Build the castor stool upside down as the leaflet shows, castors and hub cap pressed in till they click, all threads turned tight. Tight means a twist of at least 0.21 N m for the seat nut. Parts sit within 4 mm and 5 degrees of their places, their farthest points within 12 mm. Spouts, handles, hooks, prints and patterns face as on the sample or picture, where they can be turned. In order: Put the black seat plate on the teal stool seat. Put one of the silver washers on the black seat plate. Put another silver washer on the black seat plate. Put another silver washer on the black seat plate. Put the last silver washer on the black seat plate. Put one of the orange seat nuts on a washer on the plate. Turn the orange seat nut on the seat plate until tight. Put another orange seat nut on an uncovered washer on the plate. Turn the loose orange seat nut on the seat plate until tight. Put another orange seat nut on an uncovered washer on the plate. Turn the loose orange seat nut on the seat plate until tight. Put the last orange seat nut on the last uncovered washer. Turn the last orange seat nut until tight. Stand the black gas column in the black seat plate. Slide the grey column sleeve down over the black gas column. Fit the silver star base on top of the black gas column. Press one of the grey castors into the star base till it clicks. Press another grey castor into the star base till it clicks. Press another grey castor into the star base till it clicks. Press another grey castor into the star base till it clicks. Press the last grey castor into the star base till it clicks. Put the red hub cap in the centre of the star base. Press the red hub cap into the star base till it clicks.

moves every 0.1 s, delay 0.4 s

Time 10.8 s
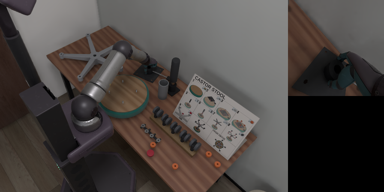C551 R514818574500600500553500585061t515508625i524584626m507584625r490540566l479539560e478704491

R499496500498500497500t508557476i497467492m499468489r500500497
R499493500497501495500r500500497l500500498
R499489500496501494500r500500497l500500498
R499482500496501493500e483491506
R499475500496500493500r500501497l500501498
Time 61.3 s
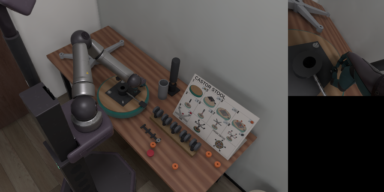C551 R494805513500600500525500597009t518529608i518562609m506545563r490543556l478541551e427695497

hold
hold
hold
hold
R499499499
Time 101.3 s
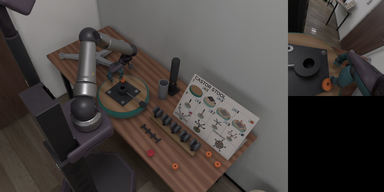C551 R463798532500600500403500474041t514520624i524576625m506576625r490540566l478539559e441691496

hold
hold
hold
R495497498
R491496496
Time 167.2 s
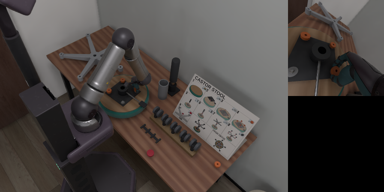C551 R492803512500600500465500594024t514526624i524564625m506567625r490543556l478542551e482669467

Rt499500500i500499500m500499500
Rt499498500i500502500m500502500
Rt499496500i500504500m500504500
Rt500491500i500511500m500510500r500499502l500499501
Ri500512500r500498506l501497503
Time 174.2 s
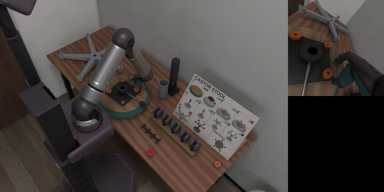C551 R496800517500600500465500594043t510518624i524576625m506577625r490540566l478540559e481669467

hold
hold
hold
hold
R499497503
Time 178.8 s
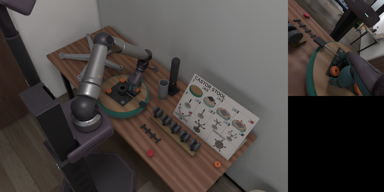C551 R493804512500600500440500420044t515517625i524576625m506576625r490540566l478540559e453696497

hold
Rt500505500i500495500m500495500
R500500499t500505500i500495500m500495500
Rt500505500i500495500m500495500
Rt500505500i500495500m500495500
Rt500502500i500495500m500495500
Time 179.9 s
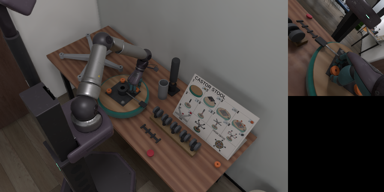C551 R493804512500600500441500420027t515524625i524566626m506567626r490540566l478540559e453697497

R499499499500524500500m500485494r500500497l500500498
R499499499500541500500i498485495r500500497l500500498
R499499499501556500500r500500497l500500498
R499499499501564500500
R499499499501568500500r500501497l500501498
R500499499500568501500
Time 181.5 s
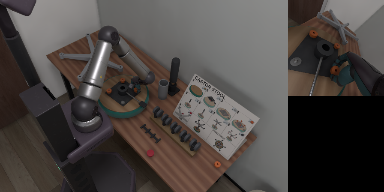C551 R493805513500600500464500593023t515527624i524564625m507566625r490542556l478542551e460677485

R500499498500544499500
R501499498500527500500
R501499498500514500500
hold
R501499498500501499500
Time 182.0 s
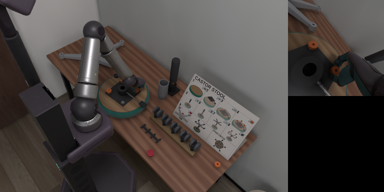C551 R493805513500600500560500580023t514527624i524564625m507566625r490543556l478542551e441674487

Rt507530489i497487496m498483493
hold
R502499498500506499500
R502499498500518500500
R502499498500535500500
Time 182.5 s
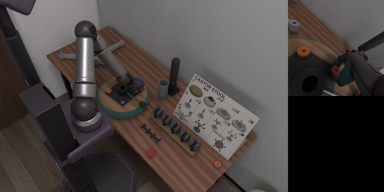C551 R493805513500600500569500572023t513528624i524564625m507567625r490543556l478542551e437674487

R503499498499552500500
R502499498499558499500
R500499497500553499500e436542506
R500499497500538499500
R500499496500522499500t511530489
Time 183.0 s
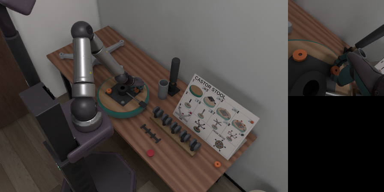C551 R493805513499600500585500553023t514527624i524565625m505566625r490543556l478542551e425678488

Rt514530489
hold
Rt516530489i497487495
hold
Rt513523493i497490497m500486495
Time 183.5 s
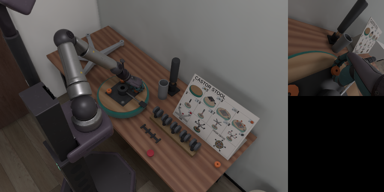C551 R493805513500600501600500497022t507528623i525563625m505567626r490543556l478542551e408689490

Rt504508498i498497499m500495498
Rt499499500i499501500m500501500
Rt499496500i499503500m500503500
Rt500495500i499505500m500505500
R501499498499500500500t504491500i499508500m501508500r500498504l501498502
Rt506493501i499509500m501504500r500499504l501498505
Rt506496501i499505500r500498507l500499504
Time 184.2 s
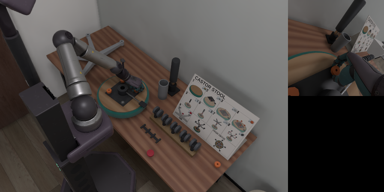C551 R493805513500600501600500495025t507527624i526565625m505569626r490543556l478542551e407689490

Ri499501500l500499503
Rt502501500i499499500r500500504l500500502
Rr500500502
Rr500500502l501500502
Rt501500500r500500502
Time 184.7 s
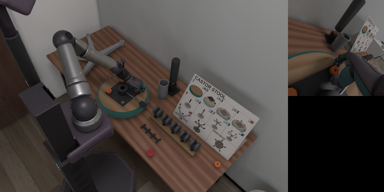C551 R493804512500600500600500494041t513519624i524575625m506575626r490540562l478540556e407689490

Rr500500502l500500502
Rl500500502
R500495499t500498500i500502500m501502500
R500487499
R504478494
R511472487
R522471475
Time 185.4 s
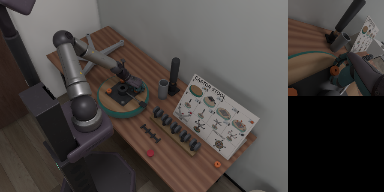C551 R493804513500600500600500495042t515519624i524575625m506575626r490540566l478539560e407689490

R534474462500499500500
R544479451
R550483444500498500500
R553487440500497500500
R553490439500496500500
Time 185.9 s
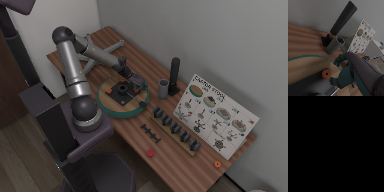C551 R500794506500600500600500495044t515518624i524576625m507577626r490540566l478539560e413679486

R554493438500495500500
R554494439500493500500
R554495439501492500500
R554496439501491500500
R554497439501491500500
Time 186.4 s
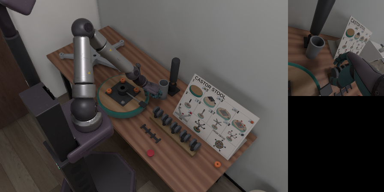C551 R522789482500600499600500500044t515518624i524576625m507577626r490540566l478539560e443666481

R554497439500490499500
R553498439500490499500e560496426
R553498440500490499500e551501426
R552500440501491500500e544507428
R552502440501491500500e539511425
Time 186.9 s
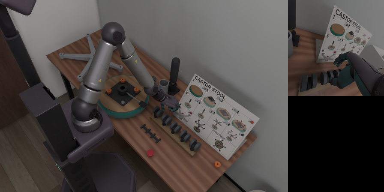C551 R548787455500600499599500515044t515518624i524576625m507577626r490540566l478539560e478658457

R551503440500491500500e534516419
R551504441500492499500e529520433
R550505441500493499500e527526457
R550508441500494499500e528533479
R550512441499495500500e531540486
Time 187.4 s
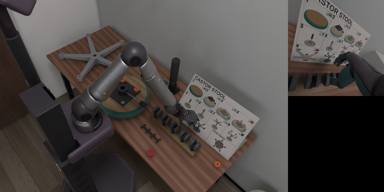C551 R569788434499600500596501528044t515518624i524576625m507577626r490540566l478539560e498661425

R550518441499496500500e532547485
R549523443500497500500e532553481
R543531450500498500500e530558479
R535536459
R523537473
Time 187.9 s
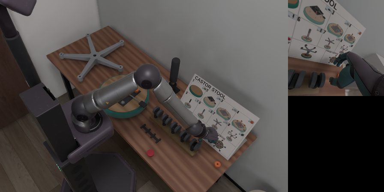C551 R592792409500600500593500536044t515518624i524576625m507577626r490540566l478539560e511676413

R512534485
R505528495
R501521499
R500512500
R499505500
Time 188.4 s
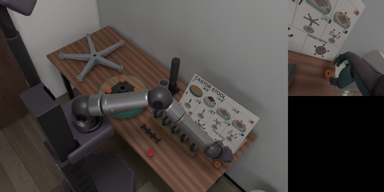C551 R607808393499600500593501538044t515518624i524576625m507577626r490540566l478539560e521698406

hold
hold
hold
hold
hold
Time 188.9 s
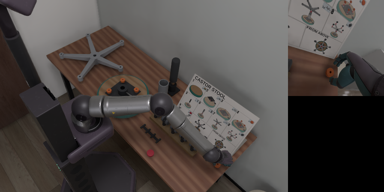C551 R607813393500600500593500537044t515518624i524576625m507577626r490540566l478539560e522703405

R498498501
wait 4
R499504501
R498509501
R498515501
R498518501
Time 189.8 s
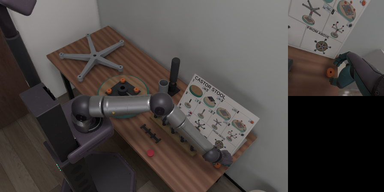C551 R607813393500600500593500537044t515518624i524576625m507577626r490540566l478539560e522702405

R498517500
R499513500
hold
R499503500
hold
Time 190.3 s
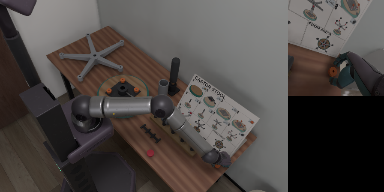C551 R607819393500600500593500538044t515518624i524576625m507577626r490540566l478539560e523707404

hold
hold
Rt500505500i500495500m500494500
R499499500500499500500
Rt500505500i500495500m500494500
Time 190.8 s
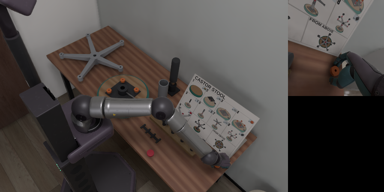C551 R607821393500600500593500537044t515518624i524576625m507577626r490540566l478539560e523709404

Rt500504500i500495500m500494500
Rt500504500i500495500m500494500
Rt500504500i500495500m500494500
Rt500499500i500495500m500499499
Ri500495500
Rt500503500i500499500m499497499
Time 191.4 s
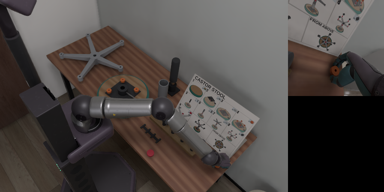C551 R607821393500600500592500538029t515524624i524568625m507568626r490540566l478539560e523709404

Rt501511498i499498499m499494499r500500499l501500499
Rt502516496i499496498m499492498r500500497l501500497
Ri499495498
R499498500t501513497i499494498m500492497r500500497l501500497
R499495500t500513497r500500497l501500498
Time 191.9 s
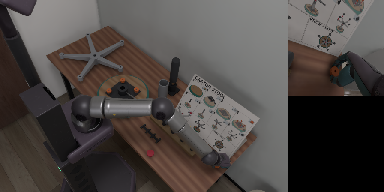C551 R607821393500600500592500538026t515524625i524565626m506565626r490540566l479539559e523709404

R499491500m500491497l500500498
R499486500t499514497r500500497l500500498
R499482500l500500498e497487499
R499481501r500501497l500501498
R498484500t500515497i500494499l500501498
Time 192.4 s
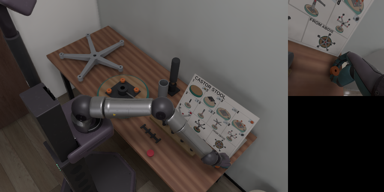C551 R607820393500600500592500538025t516525624i523565625m506565626r490540562l479539555e523708404

Rt500516496r500501497l500501498
R498495500
Ri499493498m500490496r500501498l500501499
Rl500501499
hold
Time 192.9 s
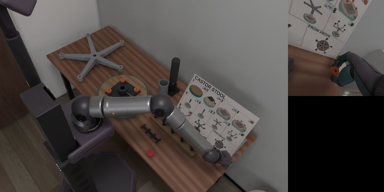C551 R606814393500600500592500538025t515525625i524564625m506565626r490541558l479540552e522703404

Rt501517495r499501499
R499498500t501518495m499489496
R499495500e500496500
R499489500r500501500e500491500
R499483500e500485500
R499478500e500480501
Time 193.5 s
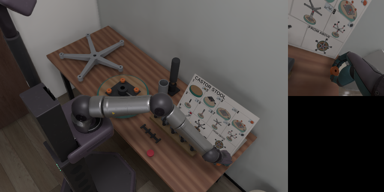C551 R606814393500600500592500538024t515525624i524564625m506565626r490542556l478542551e522703404

R499473500e500475501
R499468500e500471501
R499468500e500470501
R499469500e500471501
R499470501e500472501
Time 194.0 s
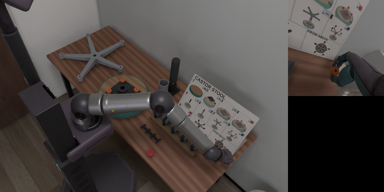C551 R607805393500600500592500538024t515526624i524564625m506565626r490543556l478542551e522696404

R499472501e500474500
R499474500e500475500
R499473500e500474500
R499471500e500472500
R499470500e500471500
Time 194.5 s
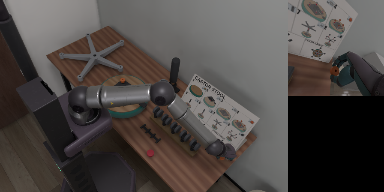C551 R607794393500600500592500538024t515526624i524564625m506565626r490543556l478542551e522683405

R498470500e500472500
R498472500e500474501
R499474500e500475501
R499474500i498493498m500488495e500475500
R499473500e500474500
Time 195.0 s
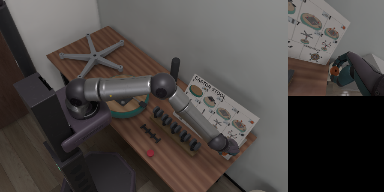C551 R607782393500600500592500538024t515526624i524564625m506565626r490543556l478542551e522671405

R499472500e500474500
R499473500e500474501
R498472500e500474500
R498474500e500475500
R498474500e500475500
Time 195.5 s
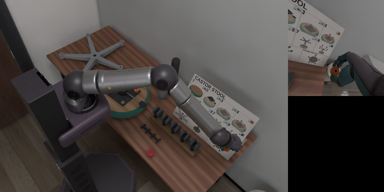C551 R607771393500600500592500538024t515525624i523564625m506565626r490543556l478542551e522660405

R499474500e500475500
R499473500e500474500
R499474500e501475500
R499478500e501478499
R498484500t500517495
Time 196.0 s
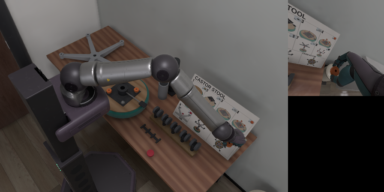C551 R607760393500600500592500538024t515525624i523564625m506565626r490543556l478542551e522649404

R498490501
R498495500
hold
hold
R498497501
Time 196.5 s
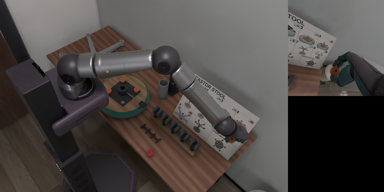C551 R607752393500600500592500538024t515525624i523564625m506565625r490543556l478542551e522641404

R495494503500498499500
R490491507500494499500
R479492514500488500500
R468495522500481500500
R455498532500473500500
R446501539500467500500e492478494
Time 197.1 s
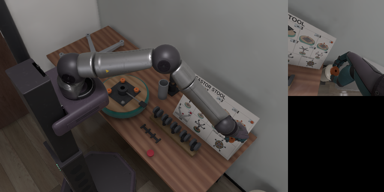C551 R606751394500600500592500539024t515525624i523564625m506565625r490543556l478542551e521639404

R440504545500462500500e493481496
R437506547500458500500e495486500
R435507547501455501500e497490506
R435508547501453501500e500495512
R435508547501451501500e502497518
